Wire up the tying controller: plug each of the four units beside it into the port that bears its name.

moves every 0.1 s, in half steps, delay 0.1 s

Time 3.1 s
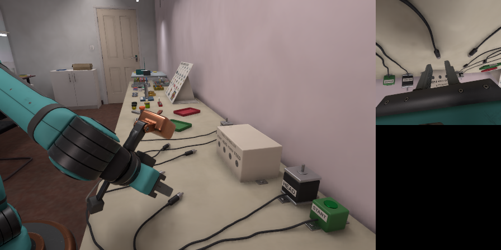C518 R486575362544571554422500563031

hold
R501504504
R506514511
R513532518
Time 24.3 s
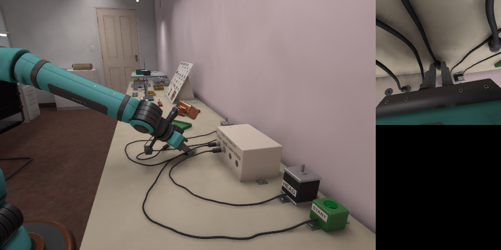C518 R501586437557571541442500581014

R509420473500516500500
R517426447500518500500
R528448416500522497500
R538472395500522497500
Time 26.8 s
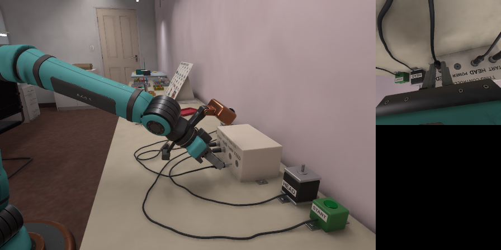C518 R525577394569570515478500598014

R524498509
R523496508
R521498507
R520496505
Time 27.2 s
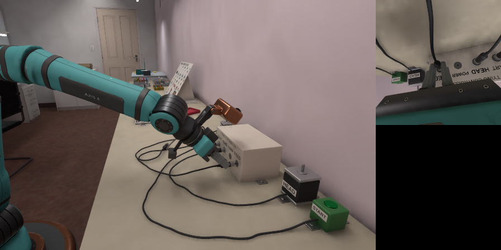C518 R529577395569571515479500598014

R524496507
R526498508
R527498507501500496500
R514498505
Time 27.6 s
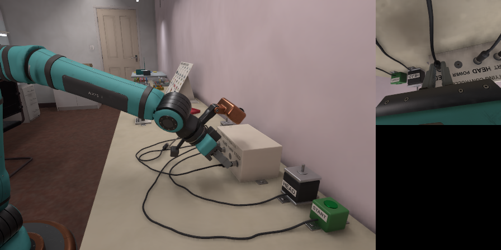C518 R530577395567573515478500598014

R501498501
R496498501
hold
R503498503
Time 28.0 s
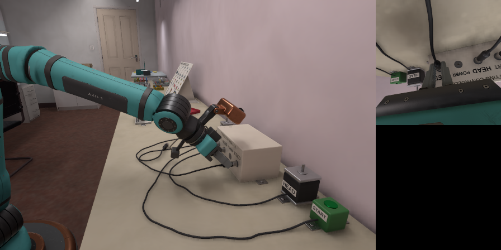C518 R531577395568571515479500598014

R510496504
R511496505
hold
hold
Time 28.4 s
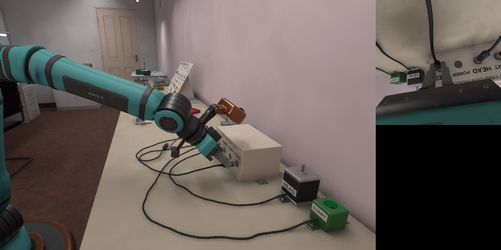C518 R531577395567572515478500598014

R514498505
R519498507
R521498507
hold
hold
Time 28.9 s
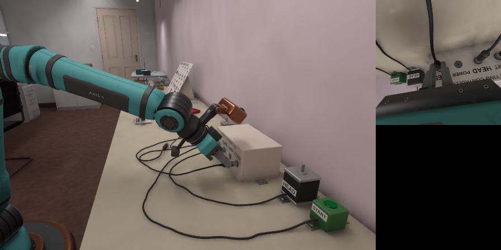C518 R531577395567573515478500598014

hold
hold
R521498507
R526498508
hold
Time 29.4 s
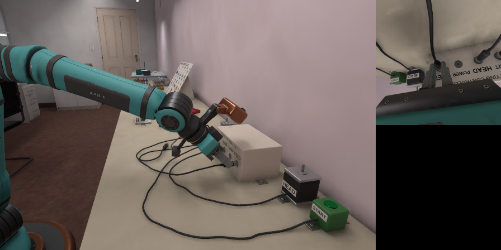C518 R531577395567573515478500598014

hold
R519498507
R510498504
R501498501
R494498500
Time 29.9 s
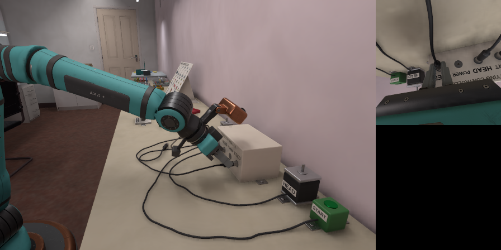C518 R531577395567573515479500598014

R493498502
hold
R500496503
R506496506
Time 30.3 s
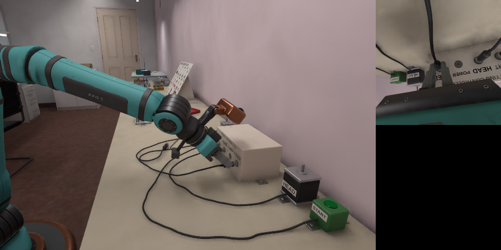C518 R531577395569571515479500598014

R507496504
hold
hold
R503498503500500497516
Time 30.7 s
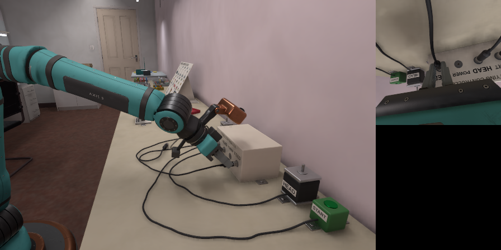C518 R531577395568572515479500598014

R499498501
hold
hold
R494494500
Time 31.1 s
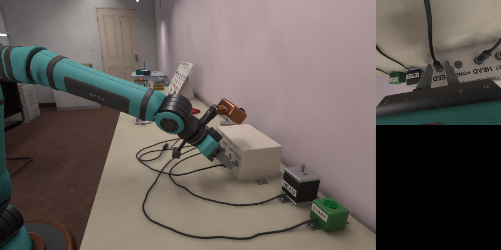C518 R532577395568571515479500598030

hold
hold
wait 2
R493490502500496500500
R489482500500492500500
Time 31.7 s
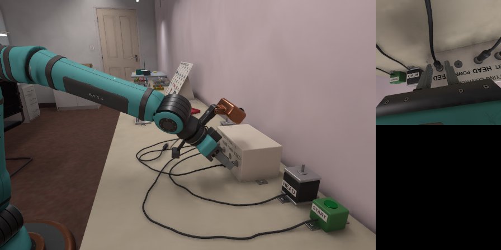C518 R531577395569571515479500598030

R477468500499484501500
R466456501499476501500
R449450515497468503500
R437454531497462503500
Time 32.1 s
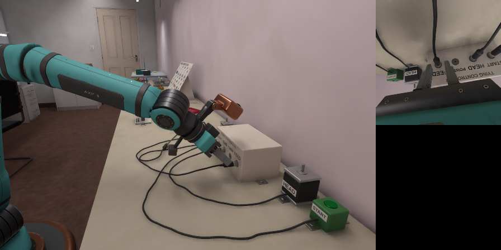C518 R528573395567572520470501595030

R429472554497458503500
R429488568497458503500
R429500576497456503500
R428502578496456504500
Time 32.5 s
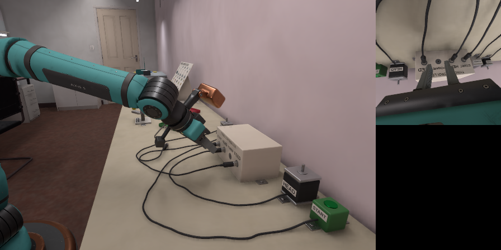C518 R516567403559573534447502585030

R428502578497456506500
R428504578497456506500
R428506578499456504500
R426508576497456503500
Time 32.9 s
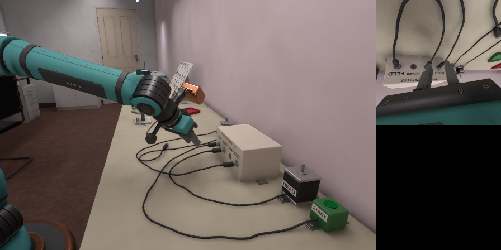C518 R504568417546576547426502568030

R426514576496456504500
R426516574496456504500
R428520572497458506500
R431524569499458504500
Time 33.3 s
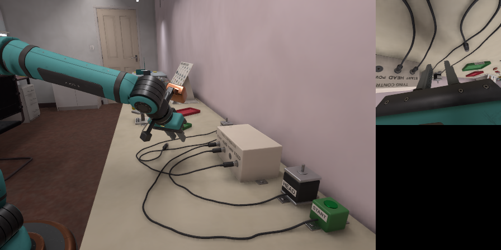C518 R491571430530578555411503545030

R438526562499462504500
R447522552499468504500
R461516538497476503500
R474510525499484501500
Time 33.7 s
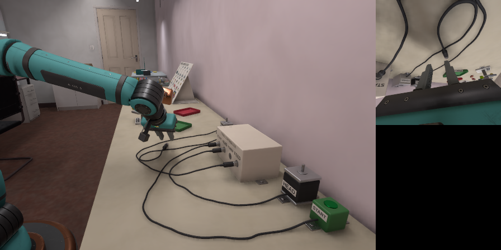C518 R479575442515579560403501523030

R486504512
hold
hold
hold
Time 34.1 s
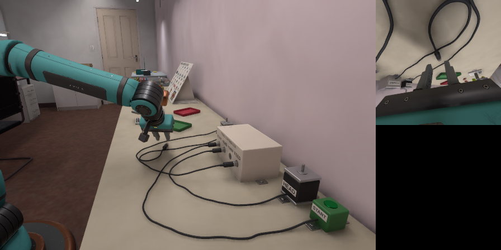C518 R476577445510579560401500516030

hold
R499504504
R499514510
R500528517
R502536521
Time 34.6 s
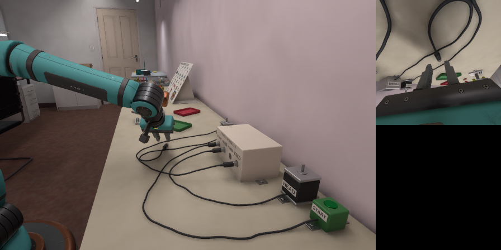C518 R477578446510579560401500516030

R500536523
R502530521
R500522517
R500516514
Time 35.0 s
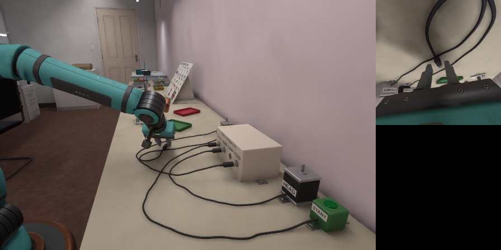C518 R477585450510579560401500516030

hold
hold
hold
R497498500500500500470
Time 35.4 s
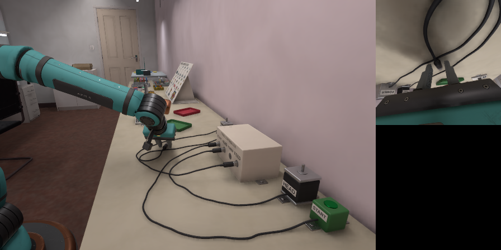C518 R477587451510579560401500516030

hold
hold
R499498501
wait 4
R499500499
hold
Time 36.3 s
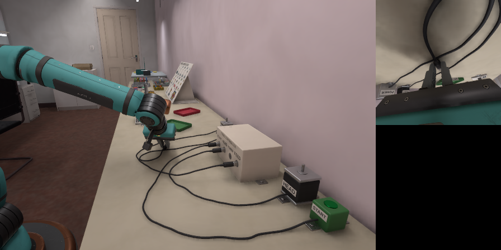C518 R477587451510579560401500516014

hold
R499492499500504500500
R499484499500508500500
R500464497501516499500
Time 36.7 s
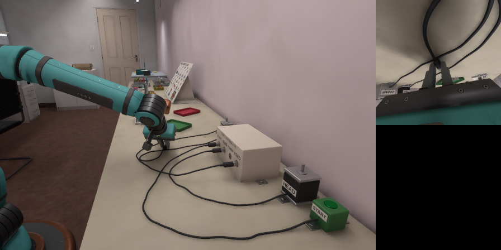C518 R477586451510579560401500517014

R504448493501524499500
R512432481503532497500
R523428470503538497500
R537438453501540496500
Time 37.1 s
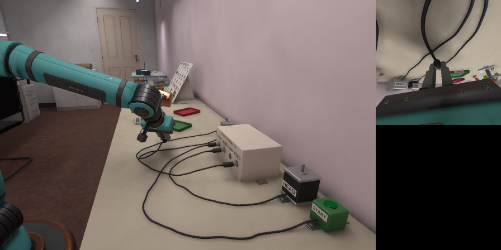C518 R479577449520578559405500532014

R550456440501542496500
R558478431501544496500
R562490427504544496500
R562496424503544494500
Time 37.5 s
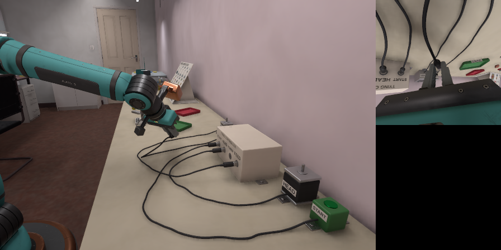C518 R488570438537577552417501556014

R562500424501544496500
R561500425501544496500
R561500425501542496500
R561498425501542496500
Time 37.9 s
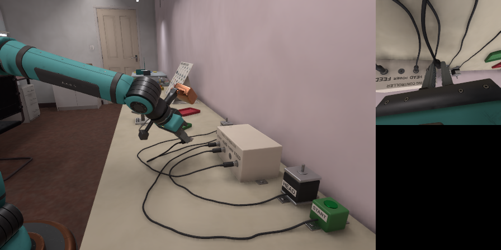C518 R500570424551575542436501577014

R562500424501544496500
R565506429503544497500
R565514438501542496500
R560524455501538496500
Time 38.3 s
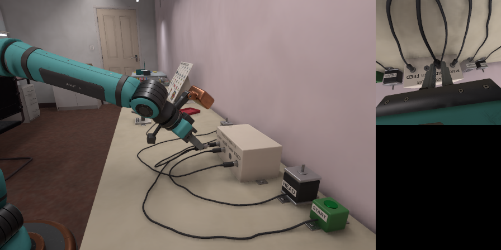C518 R512571411562574528458500591014

R552528475501532496500
R537524491500524497500
R523518500500516497500
hold
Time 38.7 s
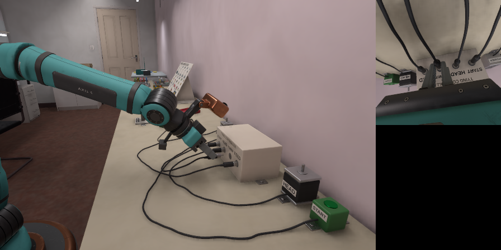C518 R521576406567572516476500597014

hold
R497498500
hold
hold
R506498503
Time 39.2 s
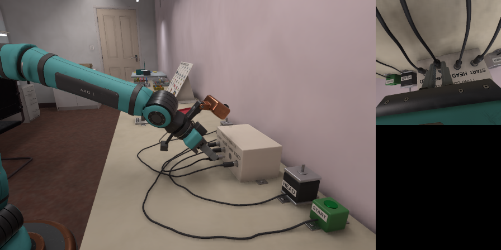C518 R522577406568572515478500598014

R516498504500500503500
R524498507
R526498508
R523498508
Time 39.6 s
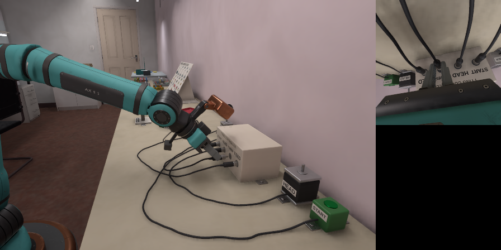C518 R525577407567573515478500598014

R520496505
R523496505
R524498507
R528498508500502497500
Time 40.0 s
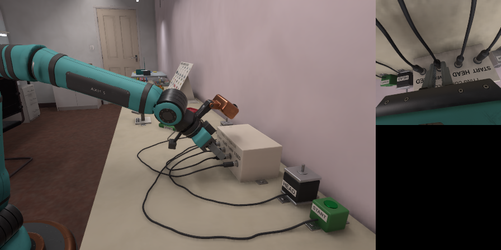C518 R528577407566574515478500598014

R531500508
hold
hold
R516500504
R509500503
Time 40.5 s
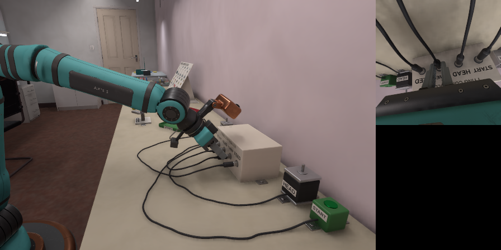C518 R529577408565575514479500598014

R500500500
R493498499
R492498500
hold
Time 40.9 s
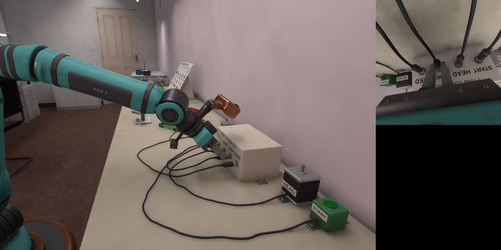C518 R529577408567573514479500598014

R499498501
R506498503
hold
R506498503
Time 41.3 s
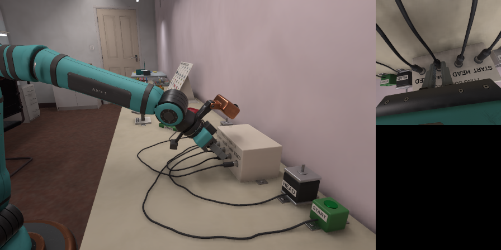C518 R529577408567573514479500598014

hold
hold
R501498501500500497516
R499498501
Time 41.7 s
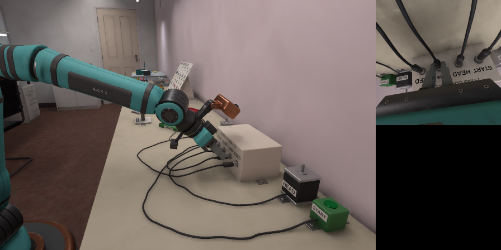C518 R529577408566573514479500598014

R497498500
hold
R494494500500500500500
hold
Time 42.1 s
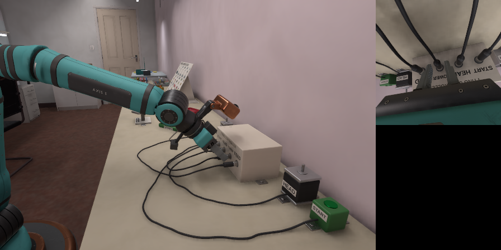C518 R529577408567573514479500598030

hold
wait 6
R492490500
R484482499
R473466496
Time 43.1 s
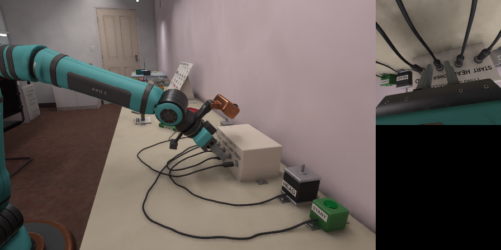C518 R528576408567573515479500598030

R465450494500500500530
R456434491
R449424490
R450426491
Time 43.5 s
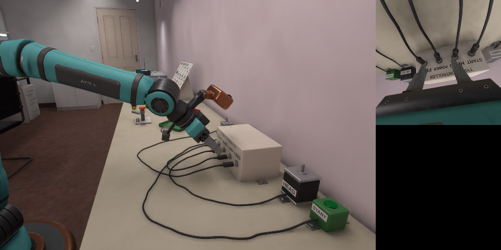C518 R522568406567573515479500598060

R456434491
R469452495
R479468496
R489482500
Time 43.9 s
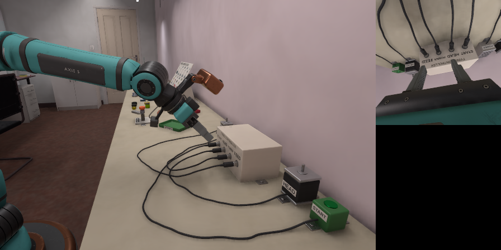C518 R515557404567573515479500598060

hold
hold
hold
hold
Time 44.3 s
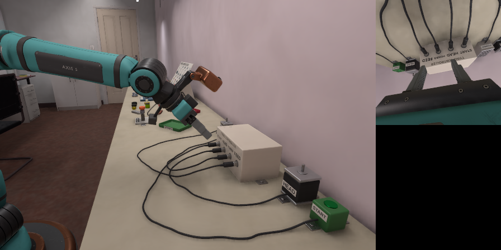C518 R514556404567573515479500598060

hold
hold
hold
hold
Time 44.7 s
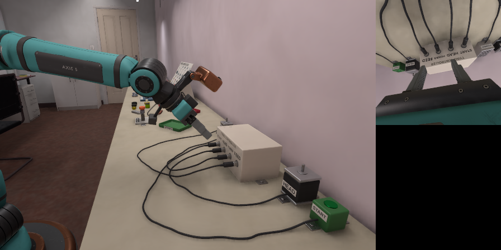C518 R514556404567573515479500598060

hold
hold
hold
hold
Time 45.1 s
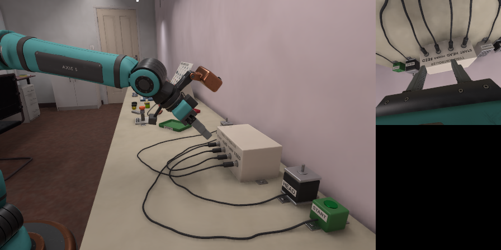C518 R514556404567573515479500598060

done
